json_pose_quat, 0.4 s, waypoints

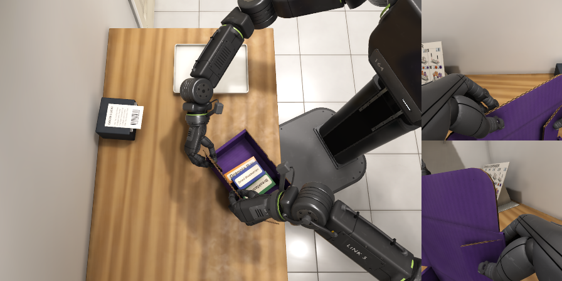R 591 -49 174, -26 74 -61, 93 37 5, 1, tips 13 28 104, 17 43 105, 5 41 104, -10 46 101, -23 40 91. L 576 63 273, 4 -49 -87, -100 -8 0, 0, tips 13 -33 105, 20 -46 105, 3 -43 105, -11 -42 102, -23 -40 91. Base. Camera 666 109 1056, -11 -24 -96, -90 43 0
{"right": {"position": [0.591, -0.049, 0.174], "rotation": [0.350, -0.496, -0.749, -0.265], "gripper": 0.001, "thumb": [0.013, 0.028, 0.104], "index": [0.017, 0.043, 0.105], "middle": [0.005, 0.041, 0.104], "ring": [-0.010, 0.046, 0.101], "little": [-0.023, 0.040, 0.091]}, "left": {"position": [0.576, 0.063, 0.273], "rotation": [0.172, 0.709, -0.657, 0.190], "gripper": 0.000, "thumb": [0.013, -0.033, 0.105], "index": [0.020, -0.046, 0.105], "middle": [0.003, -0.043, 0.105], "ring": [-0.011, -0.042, 0.102], "little": [-0.023, -0.040, 0.091]}, "base": [0.000, 0.000, 0.000]}

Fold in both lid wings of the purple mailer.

{"right": {"rotation": [0.350, -0.495, -0.749, -0.265], "gripper": 0.000, "thumb": [0.014, 0.049, 0.095], "index": [0.016, 0.028, 0.098], "middle": [0.004, 0.036, 0.101], "ring": [-0.010, 0.045, 0.100]}, "left": {"position": [0.575, 0.063, 0.272], "rotation": [0.177, 0.711, -0.655, 0.187], "gripper": 0.009, "thumb": [0.013, -0.026, 0.104], "index": [0.020, -0.053, 0.105], "middle": [0.004, -0.051, 0.105], "ring": [-0.011, -0.050, 0.101], "little": [-0.024, -0.048, 0.091]}, "base": [0.001, 0.000, 0.001]}
